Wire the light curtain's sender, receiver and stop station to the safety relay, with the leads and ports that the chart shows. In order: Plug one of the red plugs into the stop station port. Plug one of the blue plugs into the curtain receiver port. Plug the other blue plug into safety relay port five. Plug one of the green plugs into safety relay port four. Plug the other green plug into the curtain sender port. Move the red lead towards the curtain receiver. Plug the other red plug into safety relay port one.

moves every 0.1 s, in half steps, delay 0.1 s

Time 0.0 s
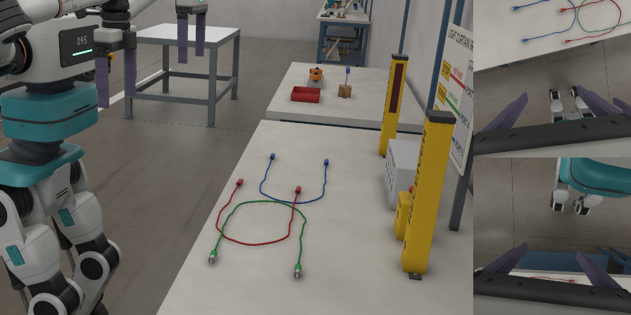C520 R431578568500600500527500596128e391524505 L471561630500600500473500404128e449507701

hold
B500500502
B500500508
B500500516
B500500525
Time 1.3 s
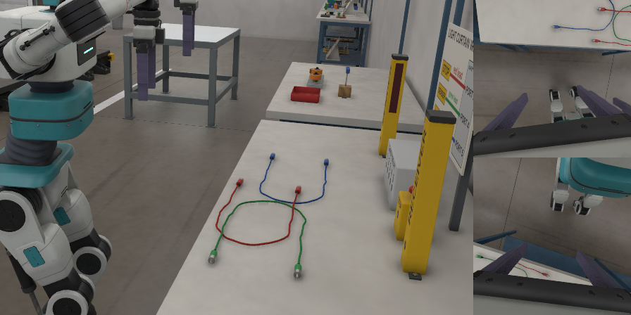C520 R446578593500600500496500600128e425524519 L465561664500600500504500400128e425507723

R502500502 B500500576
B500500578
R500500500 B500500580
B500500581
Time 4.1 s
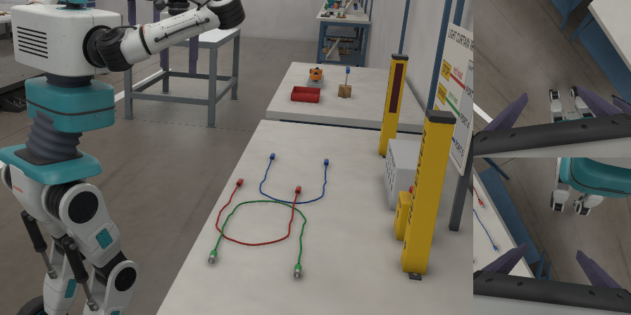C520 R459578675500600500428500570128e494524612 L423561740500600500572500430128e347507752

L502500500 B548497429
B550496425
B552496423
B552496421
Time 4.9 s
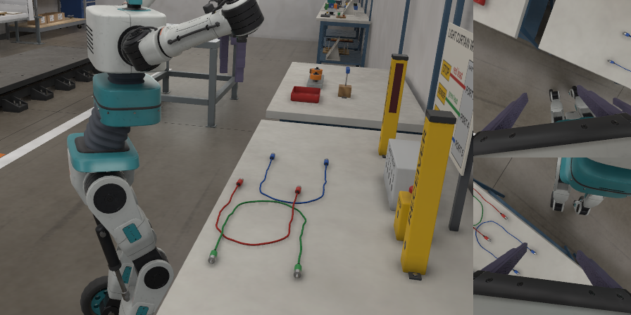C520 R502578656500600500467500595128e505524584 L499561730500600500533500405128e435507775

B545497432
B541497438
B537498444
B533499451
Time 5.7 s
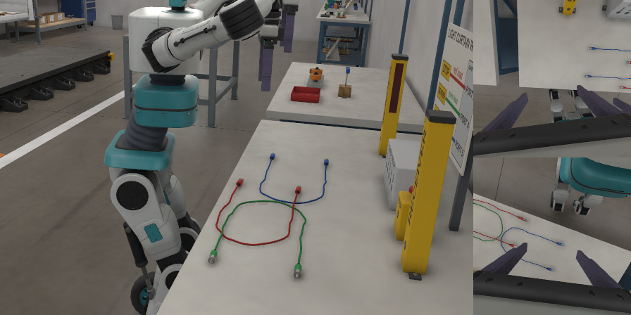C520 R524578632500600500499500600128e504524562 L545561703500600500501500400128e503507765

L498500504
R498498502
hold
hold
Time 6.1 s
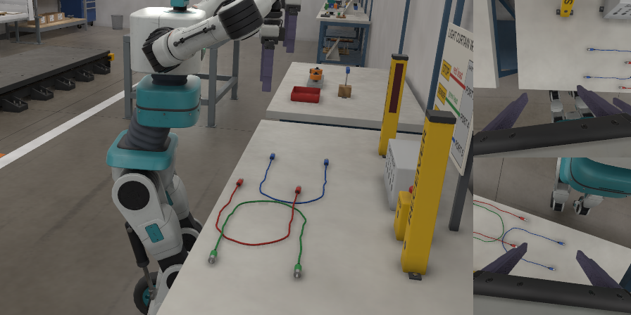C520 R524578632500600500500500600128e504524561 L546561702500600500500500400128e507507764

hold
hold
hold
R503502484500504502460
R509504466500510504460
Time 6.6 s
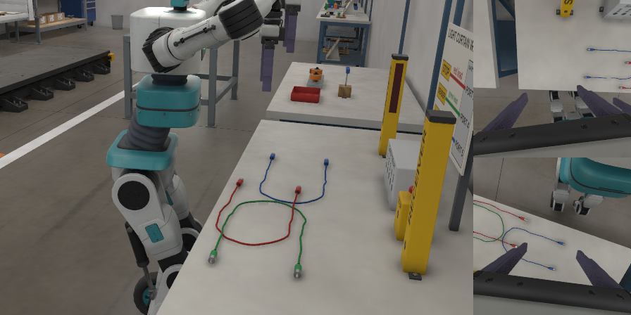C520 R524578632500600500500500600128e504524561 L546561702500600500500500400128e507507764

R514510443500522508460
R519518425502534512500
R523530411503546518460
R523540405505556522460e454540454
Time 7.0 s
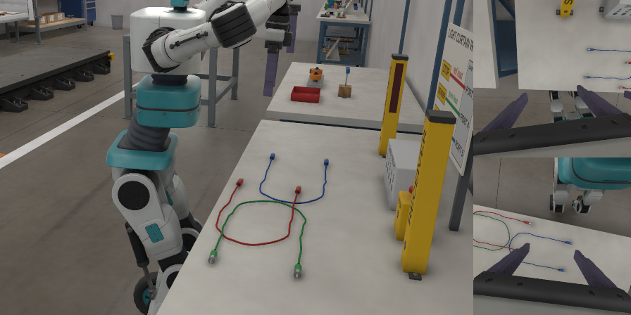C520 R527580620494600502517499599105e498530553 L546561702500600500500500400128e507507764

R521546409509560522460e450542456
R521548415511562522466e453540462
R521552421513562520500
R522552427515562518500
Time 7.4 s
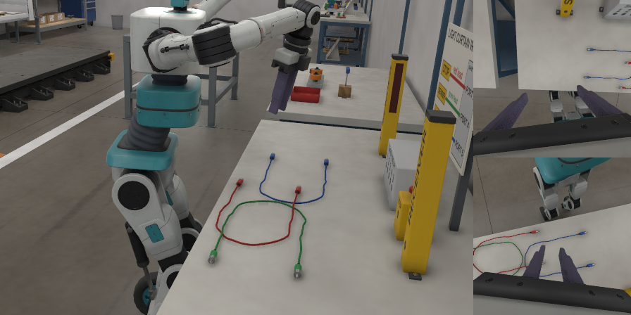C520 R532590600480597515558499581032e488539544 L546561702500600500500500400128e507507764

R522554431517562515500
R524556435518562511500
R526558439520564509500
R526560441522564507500
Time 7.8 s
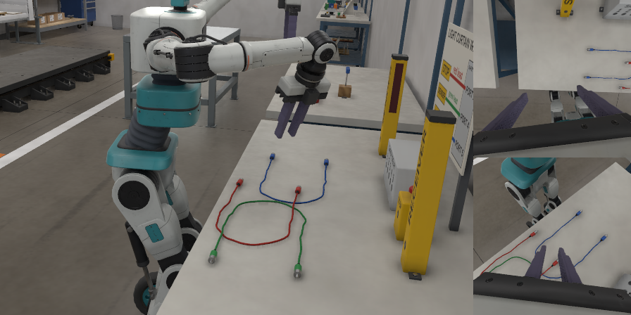C520 R537602584481591538589500545032e478547538 L546561702500600500500500400128e507507764

R528566445524560503500
R528568453522558501500
R525566465518550499500
R519560477514540498500
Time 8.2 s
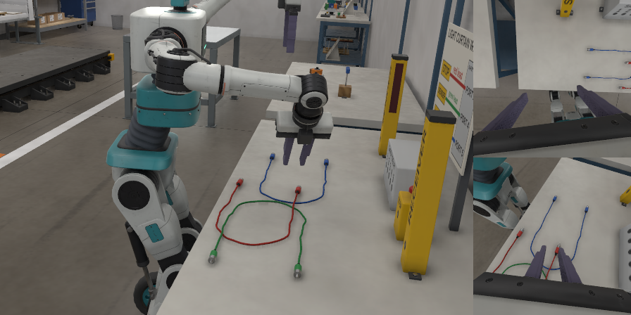C520 R543616572500581559600500500032e468553535 L546561702500600500500500400128e507507764

R514546492508524498500
R508530502502512498500
R502516504
hold
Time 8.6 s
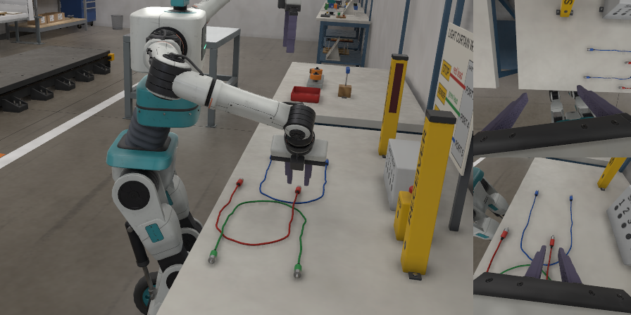C520 R546627570513577563598500479032e465555535 L546561702500600500500500400128e507507764

hold
hold
hold
R502502512
R505508524502500500500
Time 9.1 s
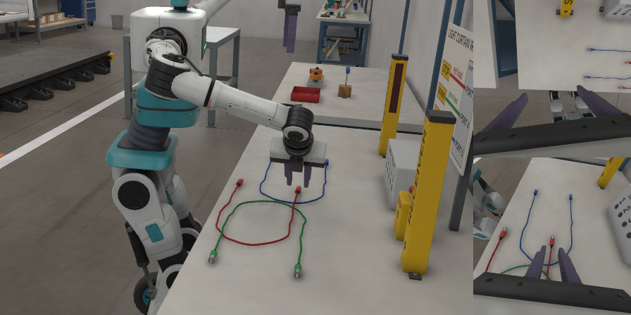C520 R546627570514577562598500479032e465555535 L546561702500600500500500400128e507507764

R507516536
R507524542500502500500
R507530540
R505532530
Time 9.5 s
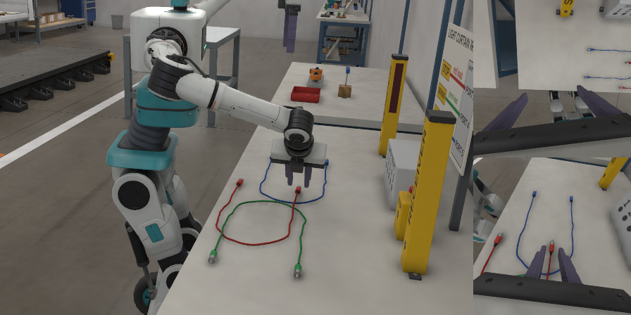C520 R548631577514577563598500478032e467556535 L546561702500600500500500400128e507507764

R503528518
R500520508
R500510502
hold
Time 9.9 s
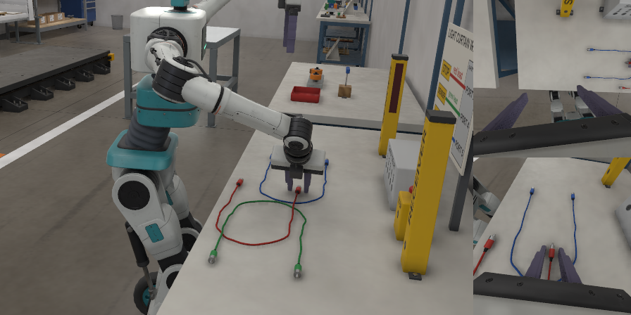C520 R548637582514577563598500478032e469557536 L546561702500600500500500400128e507507764

hold
R500500500500500500468
hold
hold
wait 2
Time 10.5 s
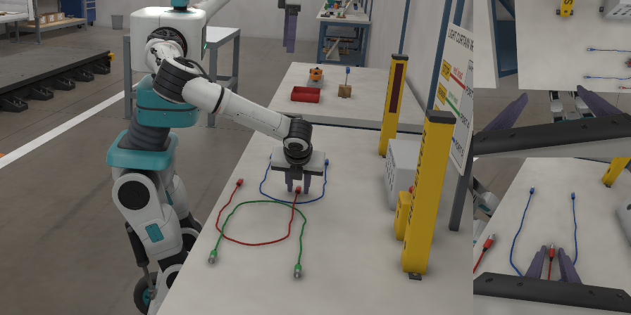C520 R548637582514576563598500478024e469557536 L546561702500600500500500400128e507507764

hold
hold
hold
R500484498
R504462494500502500500
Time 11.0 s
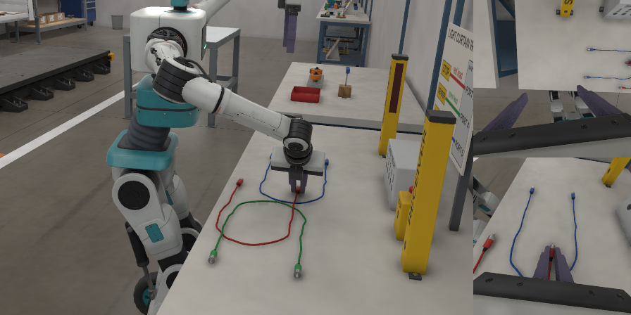C520 R548637582514577563598500478013e469557536 L546561702500600500500500400128e507507764

R511438482500514500500
R523426467500528500500
R534432449500544500500
R542448437500554500500
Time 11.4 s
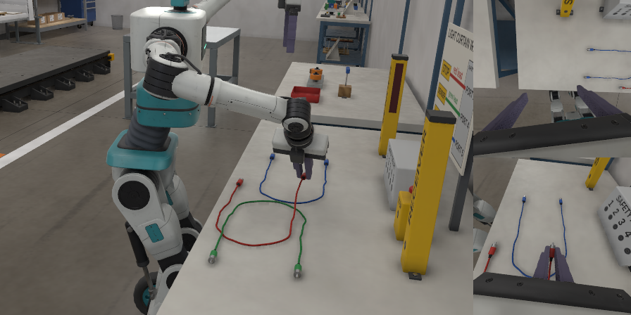C520 R552623576524577560593500463013e464555535 L546561702500600500500500400128e507507764

R546464430502558500500
R548476428500560500500
R546486428500560500500
R546492428500560498500
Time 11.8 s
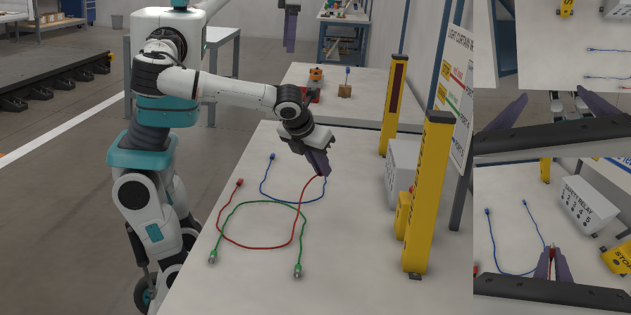C520 R562616560547577544568500426013e456554534 L546561702500600500500500400128e507507764

R544500428500560498500
R544504430498560500500
R548508432498560500500
R550516434500560500500
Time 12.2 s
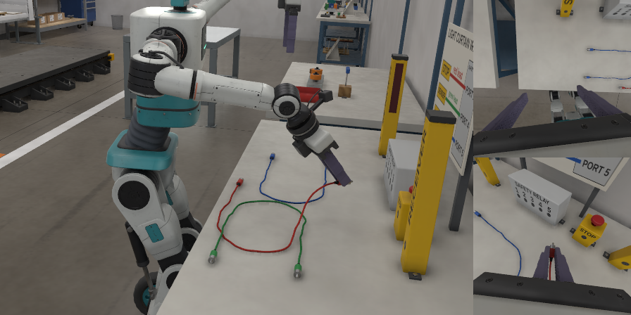C520 R572616545562577518528500404013e455554534 L546561702500600500500500400128e507507764

R554528436500558500500
R556534444498552500500e560498508 Le500500498
R553536462498536498500e562496510
R547528476498520498500e554498512
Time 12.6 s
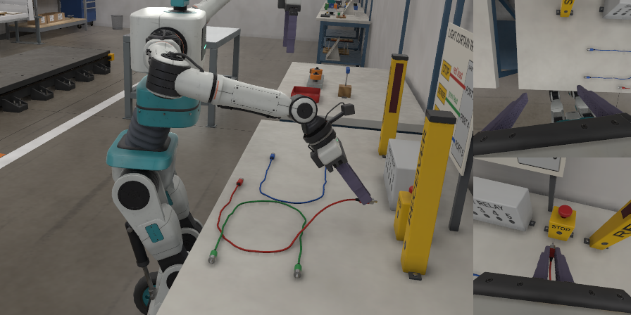C520 R584622532564576493489500401013e465554535 L546561702500600500500500400128e507507764

R530526487e540500509
R520516493
R510506498
hold
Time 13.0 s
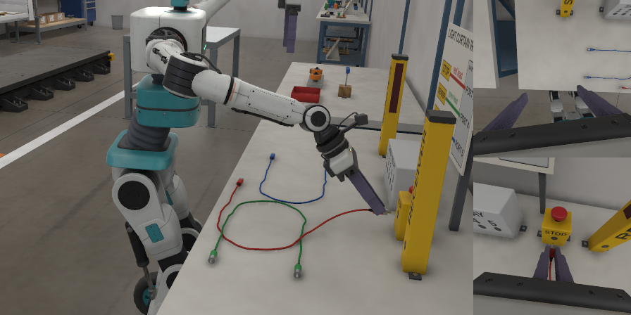C520 R590626529564576489483500401013e474554537 L546561702500600500500500400128e507507764

hold
hold
hold
R508500498500502500500
R516500493500504500500
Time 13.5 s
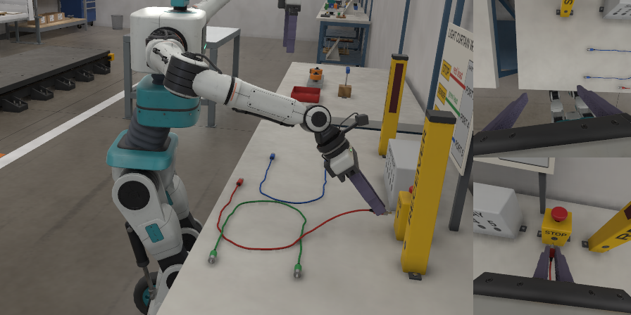C520 R590626529564576489483500401013e475554537 L546561702500600500500500400128e507507764

R516502495
R512502498
R512500498
R514498496
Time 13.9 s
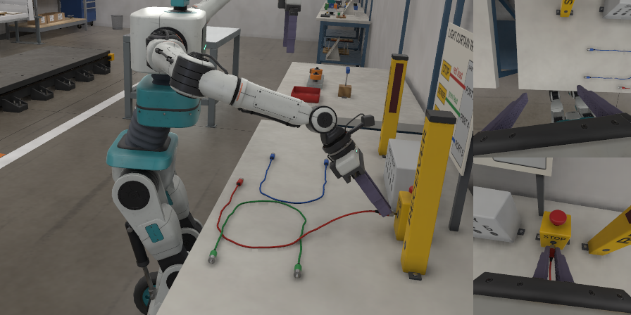C520 R593626528563576488481500402013e478554538 L546561702500600500500500400128e507507764

R518498497
R522498495
R524498495
R526498495
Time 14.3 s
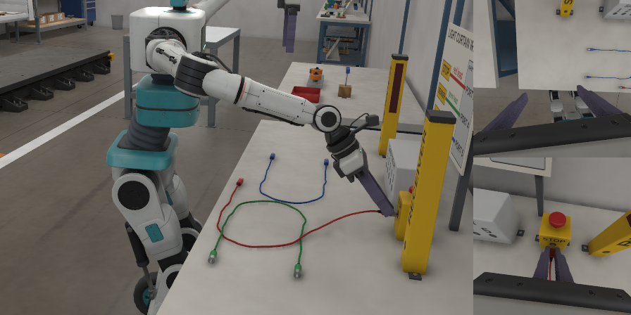C520 R595626528562577488482500402013e481554539 L546561702500600500500500400128e507507764

hold
hold
hold
R510498498
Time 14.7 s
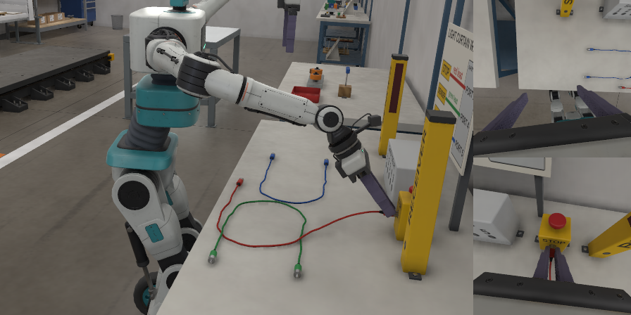C520 R595627528562578488482500402013e482554539 L546561702500600500500500400128e507507764

R504498500
R500498500
R498498500
hold
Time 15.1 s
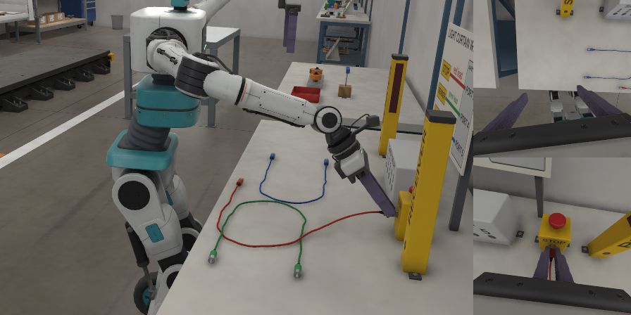C520 R595627528563577488482500402013e481554539 L547561702500600500500500400128e507507764

hold
hold
R498498502500500500519
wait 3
R498498500
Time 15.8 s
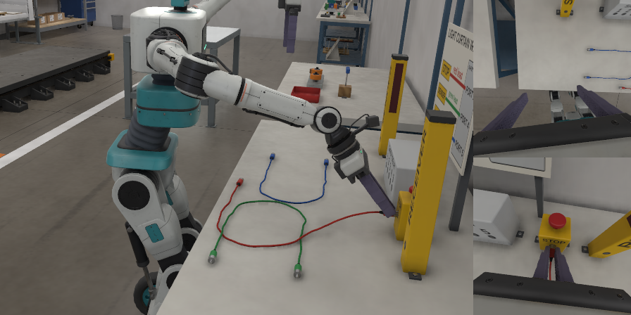C520 R595627528563576488481500402016e480555539 L547561702500600500500500400128e507507764

hold
R498498500
R490488504
R480474511
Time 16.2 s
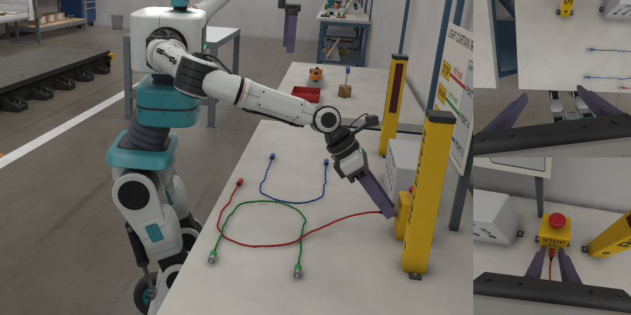C520 R595626528563576488482500402032e480554539 L547561702500600500500500400128e507507764

R469462529500494500500
R460456551500488500500
R461458581500472500500
R466466607500456500500
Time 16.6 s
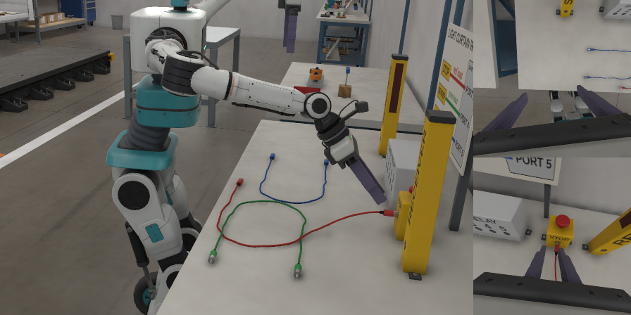C520 R589619535564576491486500401032e472553536 L546561702500600500500500400128e507507764

R470478623500448502500
R475488631502442502500
R481496633502438502500
R483502635500438500500
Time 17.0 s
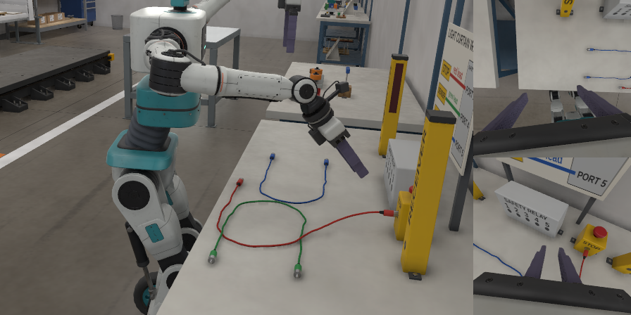C520 R582613560563576514523499403032e466553535 L546561702500600500500500400128e507507764

R485506635500438500500e542492511 Le500500498
R485510633502436502500
R486512629502436502500
R484522627502436502500
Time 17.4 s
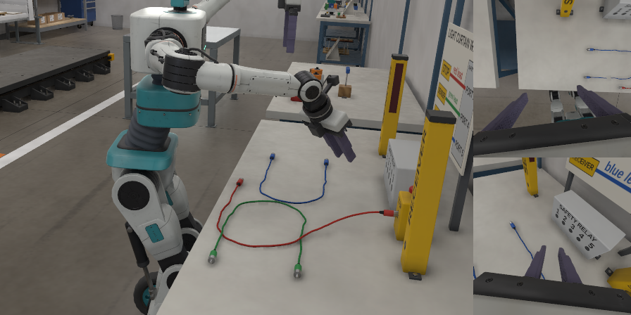C520 R579614589549577541565499424032e475552537 L546561702500600500500500400128e507507764

R486526625502438500500
R486532617500440498500
R489536594500450498500e569514542
R492536570500464500500e555514538
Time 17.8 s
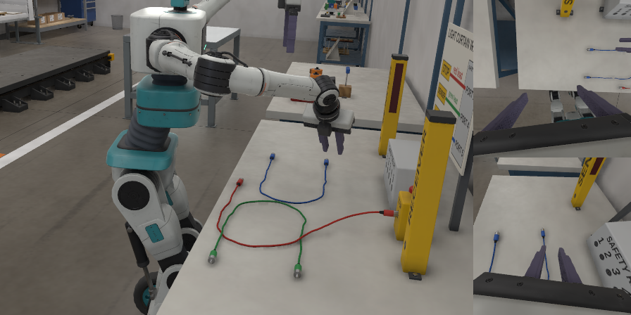C520 R576620616524577559592500462032e492555545 L546561702500600500500500400128e506507764

R496534544500478500500e539512529
R501526524500490500500e521514517
R502514508e506508506
hold
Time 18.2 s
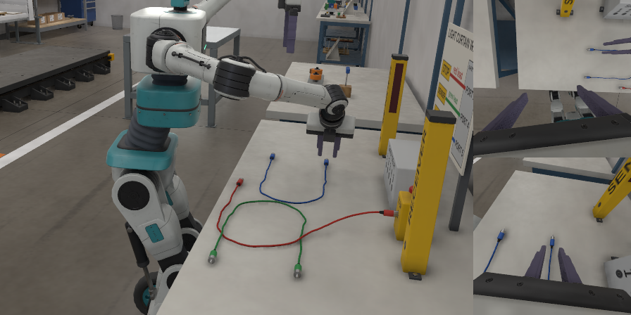C520 R575627628512577563598500480032e501558551 L547561702500600500500500400128e507507764

R500500500
hold
hold
hold
